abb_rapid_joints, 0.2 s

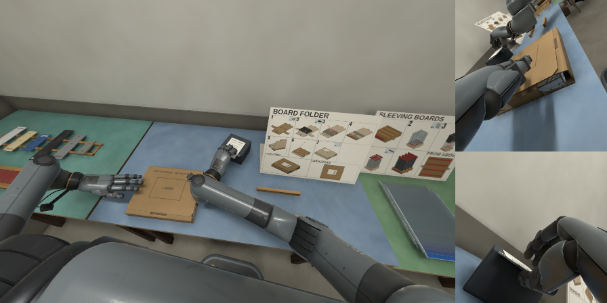R joints 35 0 -68 82 119 95 -93, 552 106 885, 79 -25 -56, 54 -17 83, 16, tips 17 30 124, 25 64 124, 6 61 124, -14 60 121. L joints -31 51 30 94 110 -89 -92, 292 503 828, 11 -24 -97, -39 88 -26, 28, tips 58 -103 74, 33 -143 96, 6 -153 101, -22 -144 97. Torso joints 670. Base. Head 12 50. Camera 125 16 1420, 63 13 -77, 21 -98 0
T_ROB_R: MoveAbsJ [35.2,-0.5,-68.1,81.9,118.9,94.9,-93.0], vmax, fine, tool0;
T_ROB_R: g_MoveTo 16.5;
T_ROB_R: Set_thumb [17.1,29.7,123.6];
T_ROB_R: Set_index [25.1,64.1,124.4];
T_ROB_R: Set_middle [5.6,61.1,124.5];
T_ROB_R: Set_ring [-13.8,60.4,121.3];
T_ROB_L: MoveAbsJ [-30.6,51.0,30.3,93.8,110.4,-89.2,-91.7], vmax, fine, tool0;
T_ROB_L: g_MoveTo 28.3;
T_ROB_L: Set_thumb [58.2,-103.0,73.9];
T_ROB_L: Set_index [33.3,-142.7,96.5];
T_ROB_L: Set_middle [5.6,-153.0,101.5];
T_ROB_L: Set_ring [-21.9,-144.3,97.1];
Set_torso [669.7];
Set_base [0.0,0.0,0.0];
Set_head [12.1,50.1];

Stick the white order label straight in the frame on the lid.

T_ROB_R: MoveAbsJ [35.4,-0.3,-67.9,82.1,119.0,94.9,-93.3], vmax, fine, tool0;
T_ROB_R: g_MoveTo 9.0;
T_ROB_R: Set_thumb [17.1,33.7,123.5];
T_ROB_R: Set_index [25.1,60.2,124.4];
T_ROB_R: Set_middle [5.6,56.6,124.5];
T_ROB_R: Set_ring [-13.8,56.6,121.3];
T_ROB_L: Set_index [33.5,-142.5,96.8];
T_ROB_L: Set_middle [5.6,-153.1,101.3];
T_ROB_L: Set_ring [-21.9,-143.7,97.7];
Set_base [0.1,0.0,0.0];
Set_head [11.9,50.0];
